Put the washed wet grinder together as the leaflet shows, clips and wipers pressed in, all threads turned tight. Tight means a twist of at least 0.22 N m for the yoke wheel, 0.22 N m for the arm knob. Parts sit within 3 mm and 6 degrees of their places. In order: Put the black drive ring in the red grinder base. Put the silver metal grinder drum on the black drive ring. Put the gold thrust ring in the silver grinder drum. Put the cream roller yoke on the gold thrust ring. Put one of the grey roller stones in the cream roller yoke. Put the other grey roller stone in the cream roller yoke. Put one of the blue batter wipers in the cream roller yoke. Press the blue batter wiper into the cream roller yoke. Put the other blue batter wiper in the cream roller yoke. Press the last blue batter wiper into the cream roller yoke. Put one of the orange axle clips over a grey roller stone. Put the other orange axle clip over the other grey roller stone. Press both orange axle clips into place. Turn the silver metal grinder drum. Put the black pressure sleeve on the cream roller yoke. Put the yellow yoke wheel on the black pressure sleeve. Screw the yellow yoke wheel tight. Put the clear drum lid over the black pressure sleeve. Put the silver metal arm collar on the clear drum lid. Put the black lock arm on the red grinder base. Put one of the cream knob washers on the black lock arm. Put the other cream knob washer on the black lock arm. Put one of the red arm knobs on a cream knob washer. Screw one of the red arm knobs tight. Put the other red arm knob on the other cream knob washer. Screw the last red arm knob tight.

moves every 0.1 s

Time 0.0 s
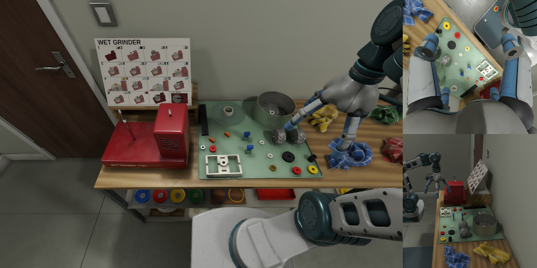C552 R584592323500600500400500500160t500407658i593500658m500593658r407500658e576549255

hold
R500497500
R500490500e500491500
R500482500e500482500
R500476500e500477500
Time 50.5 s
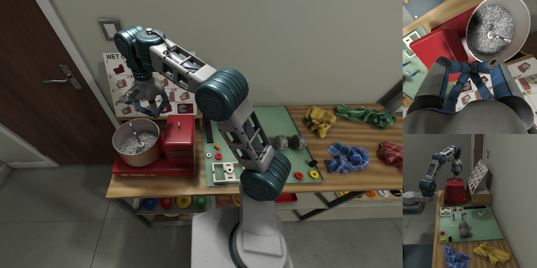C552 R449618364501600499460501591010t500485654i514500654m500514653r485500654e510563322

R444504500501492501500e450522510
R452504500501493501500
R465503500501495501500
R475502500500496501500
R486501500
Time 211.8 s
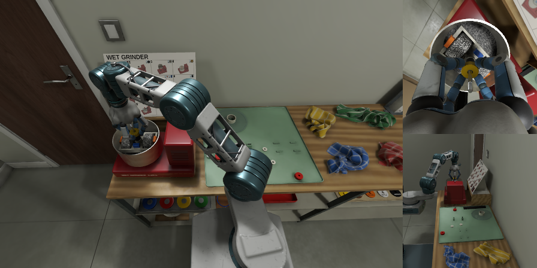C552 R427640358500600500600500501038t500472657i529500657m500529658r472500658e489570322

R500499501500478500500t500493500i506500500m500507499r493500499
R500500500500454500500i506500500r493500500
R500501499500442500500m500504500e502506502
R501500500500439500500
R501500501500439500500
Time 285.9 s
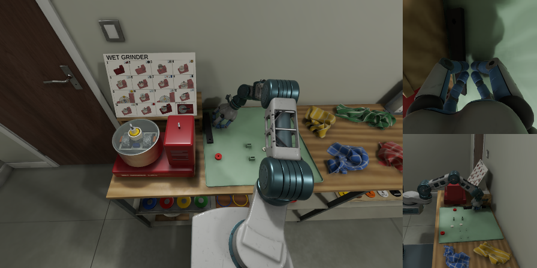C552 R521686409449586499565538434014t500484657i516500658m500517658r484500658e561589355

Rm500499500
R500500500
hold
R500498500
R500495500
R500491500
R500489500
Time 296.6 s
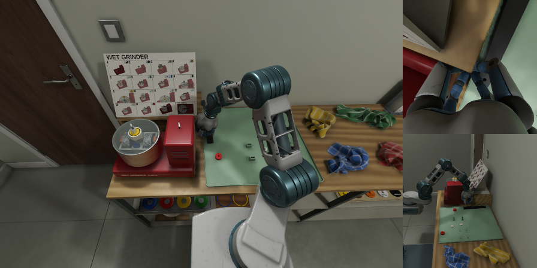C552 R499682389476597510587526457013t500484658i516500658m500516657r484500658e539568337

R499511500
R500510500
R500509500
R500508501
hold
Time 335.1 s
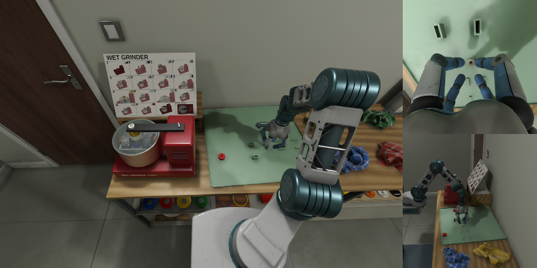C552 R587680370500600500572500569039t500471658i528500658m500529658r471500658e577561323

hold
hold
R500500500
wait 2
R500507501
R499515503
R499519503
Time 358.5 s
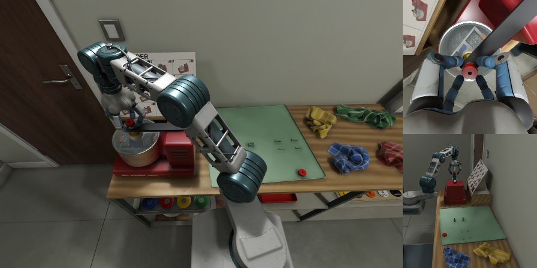C552 R427626359500600499505499400048t500467657i533500657m500533658r467500658e488567321

R500500500500439500500
R500500501500444501500t500505501i495500501m500493500r507500500
R501501500500465501500t500501500i499500500m500497499r503500499
Rt500504498i492500497m500491497r509500497
R501500500500501500500t500505500i494500500m500495500r505500500
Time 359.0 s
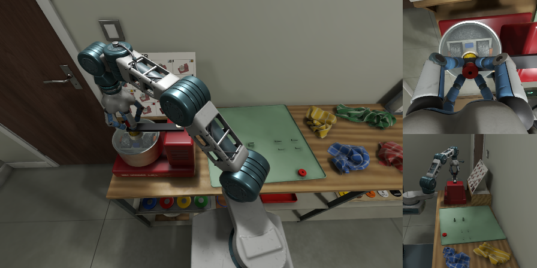C552 R427626358500600500564500424037t500471656i528500656m500527656r473500656e488569324

R501500501500504500500t500503501i496500501
R500500500500504500500t500502501i498500501m500503501r497500501
R500500500500507500500t500504500i502500500
R500500500500525500500t500504498i494500497m500493497r507500497
R500500499500544500500t500505497i490500496m500488496r512500496
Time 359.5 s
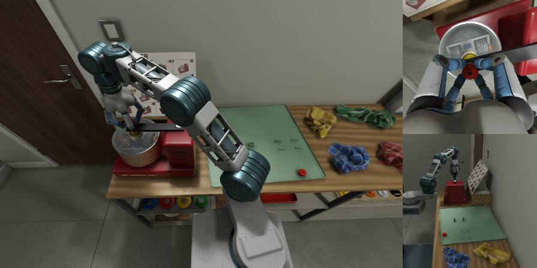C552 R427626359500600500542500409032t500475657i526500657m500526657r475500657e489569324

R500500500500555500500t500506497i489500496m500488496r512500496e498495491
R500499500500559500500i488500496m500488496r511500496
R500499500500560500500t500508497i487500495m500487495r513500495e492504492
R500499500500560500500i485500494m500485494r514500494
R501500499501559500500t500509496i483500492m500484492r515500493
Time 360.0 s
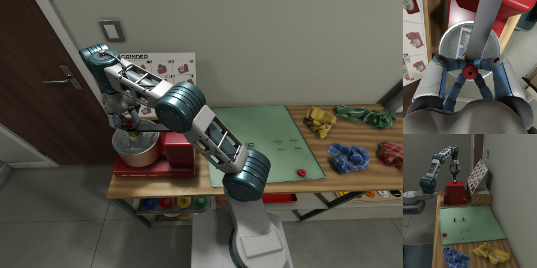C552 R427626359500600499441499420030t500476656i525500657m500525657r476500657e486571320

R500500499501559499500
R500500499501559500500
R500500500500560500500m500484493r515499493
R500500500500560500500
R500500500500559499500
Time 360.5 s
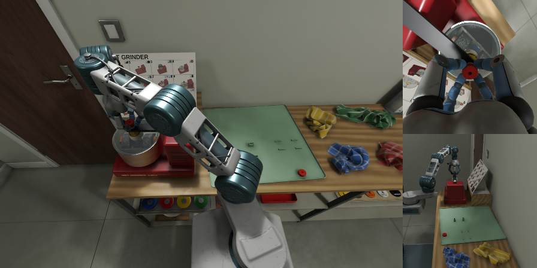C552 R427626359500600500401500515030t500476656i525500657m500524657r476500657e480571318

R500500500501559499500
R500500500500559499500
R500500500500559500500i484499492r515499493
R500500500500559500500i484499493r515499493
R500500500501559499500i484499493m501485493r515499493
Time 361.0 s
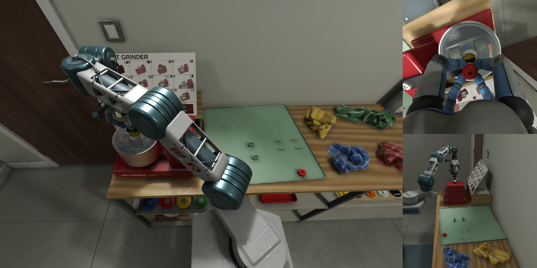C552 R427626359500600500466500594030t500476656i524500657m500524657r476500657e472570315

R500500500500560499500t500508497i484499493m501484493r515499493
R500500500500560500500i484499493m501485493r515499493
R500500500500559500500i484498493m501484493r515498493
R500500500500559500500i484498493m501485493r515498493
R500500500500559500500i484498493m501485493r515498493
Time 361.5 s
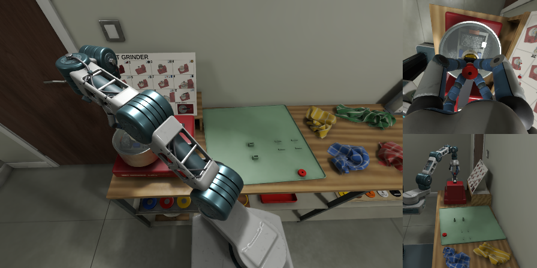C552 R427626359500600500567501574030t500476656i524500657m500524657r476500657e467570312

R500500500500560500500i484498493m501484493r515498493
R500500500500560499500i484498493m501484493r515498493
R500500500500560499500i484498493m501484493r515498493
R500500500501557500500i484498493m501484493r515498493
R500500500501538500500i484498493m501484493r515498493
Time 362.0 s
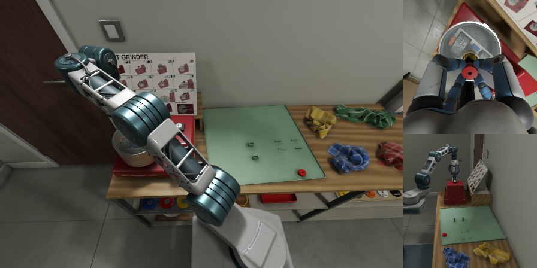C552 R427626359500600500598500480030t500476656i524500657m500524657r476500657e465570310

R500500500500516500500i484498493m501484493r515498493
Ri484497493m501484493r515497493
Ri484497493m501484493r515497493
Ri484497493m501484493r515497493
Rt500504498i491498496m501491496r509498496
R500500500500501500500t500501500i499500500m500499500r501500500
R500500500500502500500t500498500i502500500m500502500r498500500
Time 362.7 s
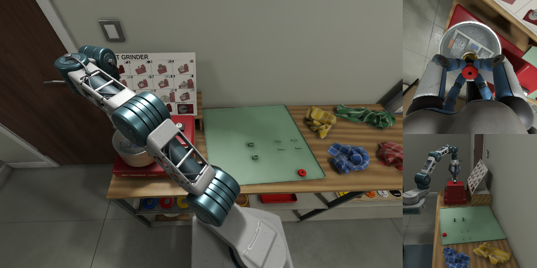C552 R427626359500600500596500474031t500475657i525500657m500525657r475500657e465570310

R500500500500503500500t500496500i504500500m500504500r496500500
R500500500500491500500t500493500i506500500m500506500r493500500
R500500500500467500500i506500500m500506500
R501499500500448500500
R501499500500441500500
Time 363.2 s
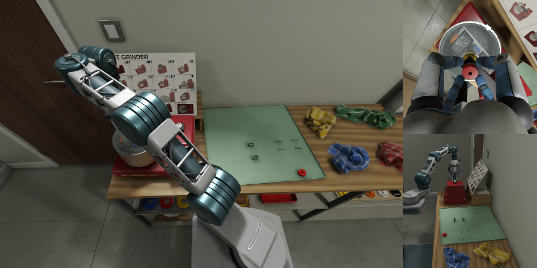C552 R427626358500600500599500512045t500468657i532500657m500532657r468500657e465570310

R501500501500439500500r499500500
R500500500500439500500e499501501
R500500500499439500500
R500500499499439500500
R501501500500439500500
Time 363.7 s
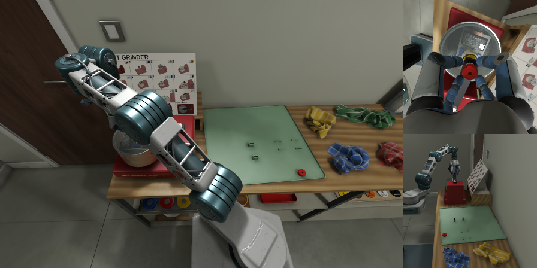C552 R427626359500600500534500594046t500468657i533500657m500533657r467500657e466570312

R501500501500439500500
R500500500500439500500
R501500500499440500500
R501500500499440500500
R500500500500439500500
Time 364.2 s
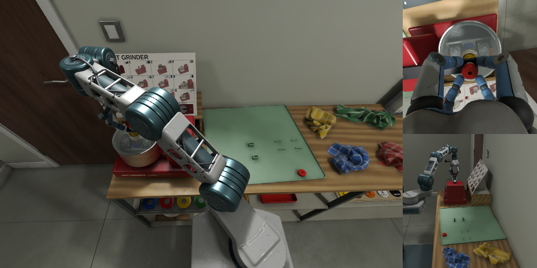C552 R427627359500600500432500573046t500468657i533500657m500533657r467500657e471570314

R500499500500439500500
R500499500500440500500e513500504
R500499500499440500500
R500500500499440500500
R501500500500440501500
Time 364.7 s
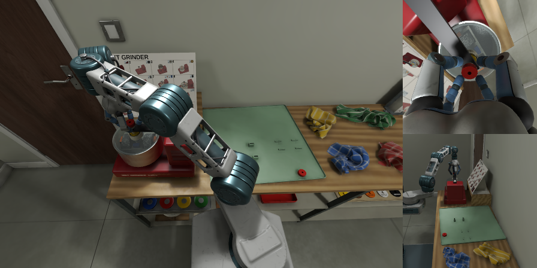C552 R427627359501600500404501472046t500468657i533500657m500533657r467500657e479569317

R501499500500440501500
R500499500500440501500
R499499500499440500500
R500499501499440500500
R500498502500440501500
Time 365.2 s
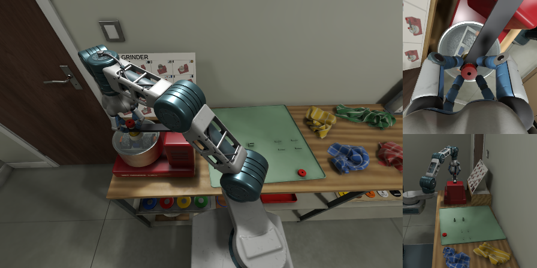C552 R427627358501600500482500402046t500468657i533500657m500533657r467500657e486569320

R500498501500440501500e506497504
R499498501500440501500e504504507
R498499500500451500500t500509500i490500500m500490500r510500500
R501500502500475500500t500501500i496500499m500496499r503500499
R502501501500495500500t500501500i498500500m500498500r502500500
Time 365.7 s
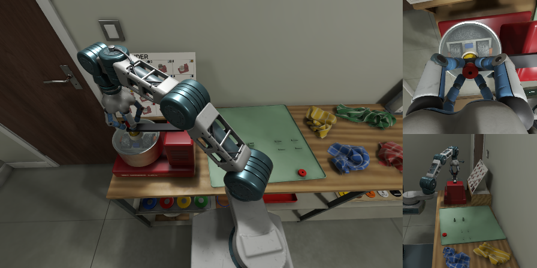C552 R427626359500600500564500423036t500472657i528500657m500528657r472500657e488571323

R500501499500502500500t500504500i496500500m500496500r501500500
R500501499500503500500t500504501i496500501m500496501r499500501
R501500500500504500500t500504500i496500500m500496500
R500500500500513500500t500501499i497500499m500497499r503500499e500497502
R499500500500532500500t500506497i492500496m500491496r510500496
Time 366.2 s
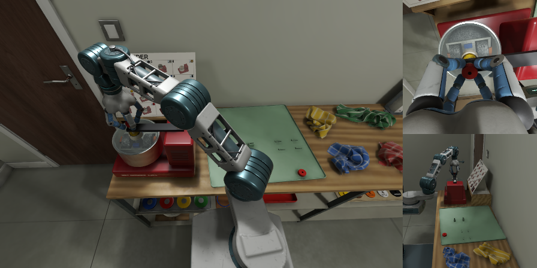C552 R427626359500600500557500418033t500474658i526500658m500526658r472500658e489571324

R500501500500548500500t500510496i485500493m500485493r516500494
R500500499500556500500t500510496i484500493m500483492r515500494
R500500500500559500500i485500493
R500500500500559500500e491502492
R500500500501560500500
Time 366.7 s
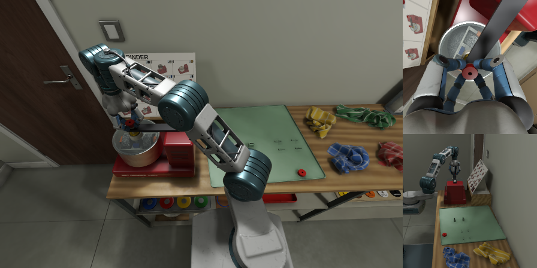C552 R427627359500600499464500407030t500476657i524500657m500525657r475500657e487571321

R499500500501560500500
R500500500501560500500
R500500500500559500500
R499500500500560500500
R499500500500560500500
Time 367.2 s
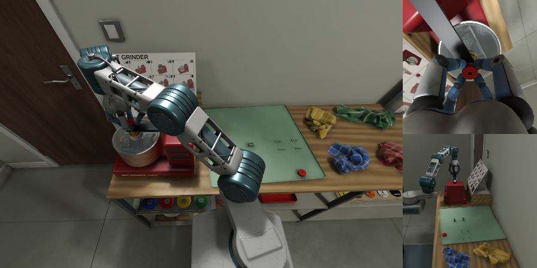C552 R427627359500600500401500488030t500476657i524500657m500525657r475500657e481571318

R500500500500560499500
R500500500500559499500
R500500500501560499500
R500500500501560500500
R500500500500560500500
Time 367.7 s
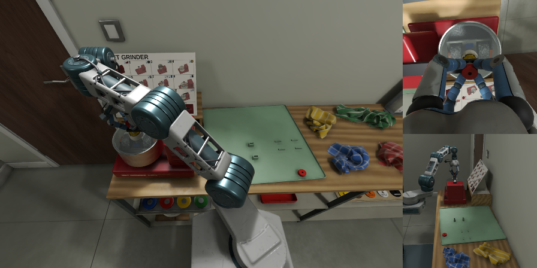C552 R427627359500600500443500582030t500476657i524500657m500525657r475500657e473570315

R500500501500559500500
R500500500500559500500
R500500500500560500500
R500500500500560500500
R500500500500559499500
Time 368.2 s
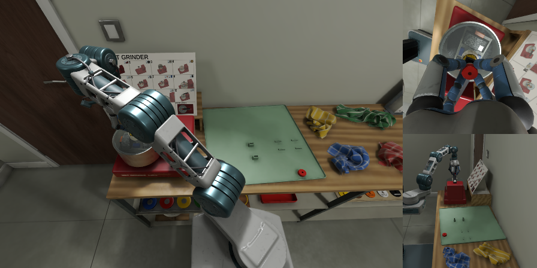C552 R427627358500600500546500589030t500476657i524500657m500525657r475500657e467571313

R500500500500559499500
R501500500500560500500
R501500500501560500500
R500500500501560500500
R500500500500553500500
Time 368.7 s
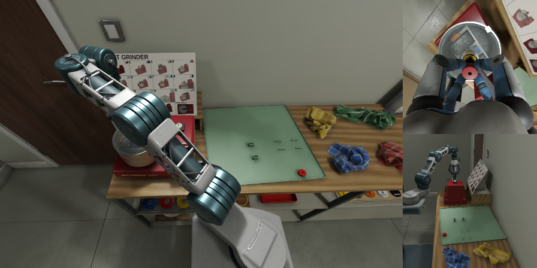C552 R427627359500600500600500502030t500476657i524500657m500525657r475500657e465570311

R500500500500531500500
hold
R500500499500501500500t500508497i486501494r512501495
Rt500505498i490501496m501488495r508501497
R500500500500500500500i491501496m501489495r507501497
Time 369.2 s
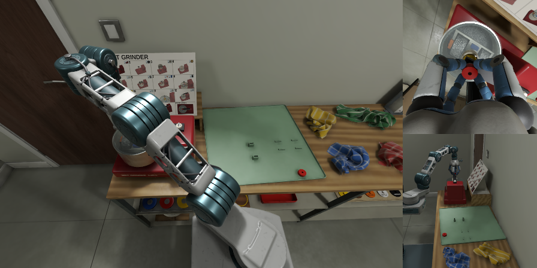C552 R427627359500600500597500474030t500475657i524500657m500525657r475500657e465570310

R500500500500501500500t500502499i496500498m500495498r503500498
R500500500500502500500t500500499i501500500m500501500r500500499
R500500500500502500500t500498500i502500500m500502500r498500500
R500500499500502500500t500496500i504500500m500504500r496500500
R500500500500485500500t500494501i507500500m500506500r494500501
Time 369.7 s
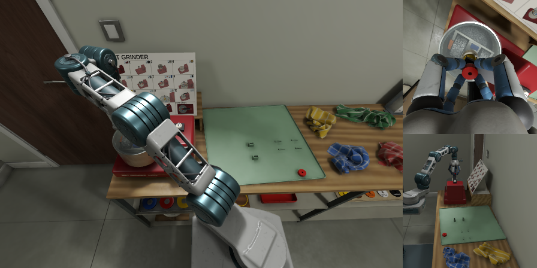C552 R427627359500600500596500472036t500473657i527500657m500528657r472500657e465570310

R500500500500460500500t500494501
R501499500500444500500
R501499500500439500500
R501500500500439500500
R500500500500439500500e500501501
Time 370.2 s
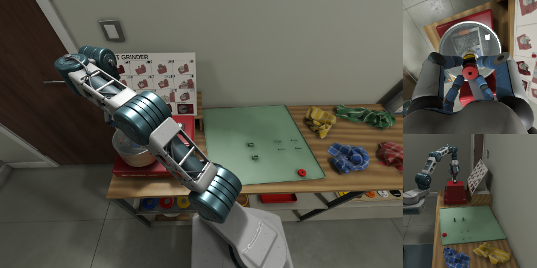C552 R427627359500600500581500559047t500467658i533500657m500533657r467500657e466570311

R500500500500439500500
R500500500500439500500
R501501500499440500500
R501500501499440500500
R500500500500439500500
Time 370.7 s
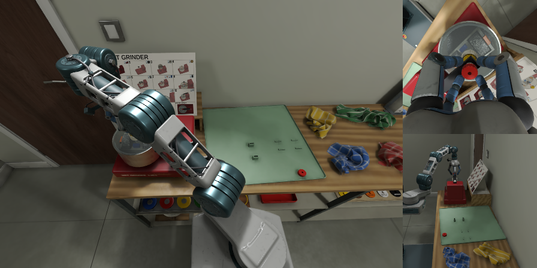C552 R427627359500600500484500599047t500467658i533500657m500533657r467500657e468571313

R501500500500439500500
R501500500500439500500
R501500500500440500500
R500500500500440500500
R500499500499440500500
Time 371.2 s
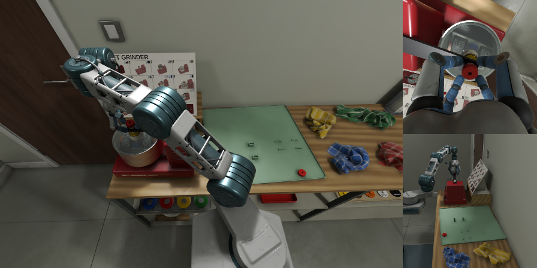C552 R427627359500600501405500531047t500467658i533500657m500533657r467500657e475571316

R500499500499439500500e513500505
R500499500500439500500
R500499500500440501500
R500499500500440501500
R501499501499440500500
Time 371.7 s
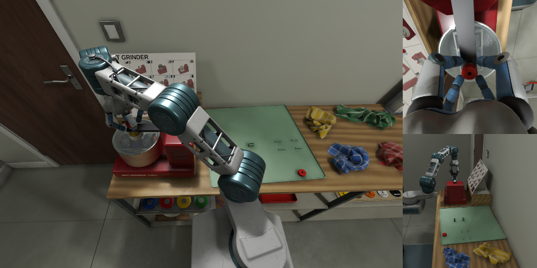C552 R427627358500600500430501429047t500467658i533500657m500533657r467500657e483570318

R500499500499440500500
R499499500500440501500
R500499501500440501500e510499506
R500498501500445501500
R498498501500452500500
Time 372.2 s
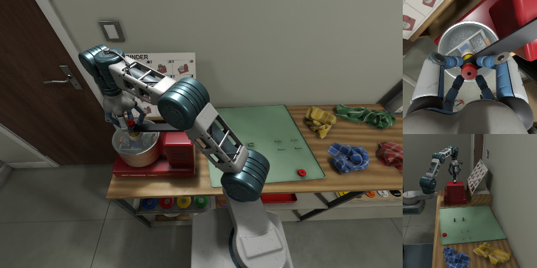C552 R427627358500600500529500404047t500467658i533500657m500533657r467500657e488568321

R500499501500458500500t500505500i496500500m500495500r505500500
R502501501500474500500t500504500i497500500m500498500r502500500
R501502500t500505498i493500498m500493498r507500498
R500501499500501500500t500505500i496500500m500495500r505500500
R500500500500504500500e500496502
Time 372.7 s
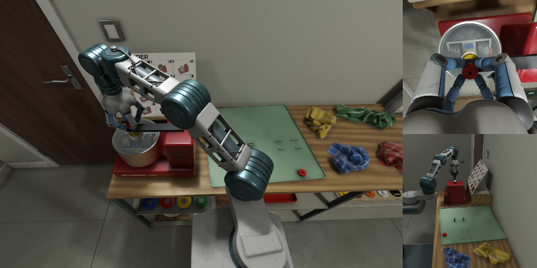C552 R427627359500600500564500423035t500473657i528500656m500527657r473500657e489572324

R501500500500504500500t500503501i498500501m500497501r503500501
R500500500500506500500t500501499i499500499m500498499r502500499
R500501500500522500500t500505497i492500497m500491496r509500496
R500501500500543501500t500510495i486500494m500485493r515500493
R500500500500555501500t500510496i486500494m500484493r515500493e497490490
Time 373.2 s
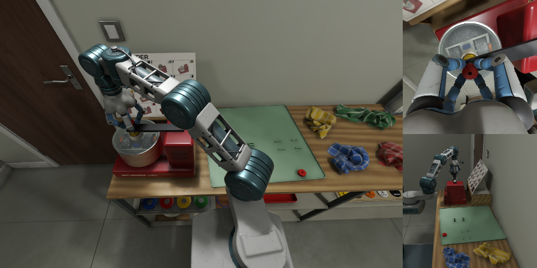C552 R427627359500600500535500406031t500475657i525500656m500525657r476500657e489572324

R500499500500559500500m500485493
R500499500500560499500
R500500500500560500500t500509496e498503499
R501500500500559500500
R500499500500559500500e500499500
